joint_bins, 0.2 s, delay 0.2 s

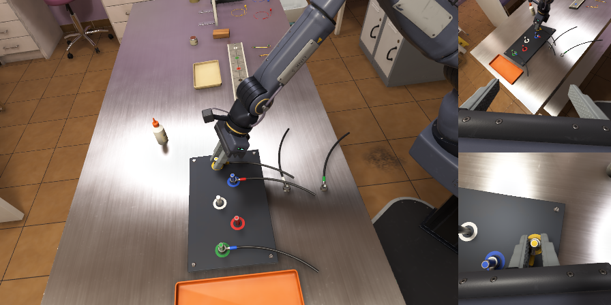R joints 47 39 12 86 140 -15 9, 542 -549 28, 51 -19 -84, -35 -94 0, 18. L joints -28 4 -9 115 38 40 74, 404 6 308, 28 -75 -60, -93 -6 -36, 110. Torso joints 533. Camera 764 -116 654, -33 -54 -78, -77 63 -11

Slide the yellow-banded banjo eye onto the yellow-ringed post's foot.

134 130 135 127 130 126 122 0 128 128 128 128 128 128 128 255 128
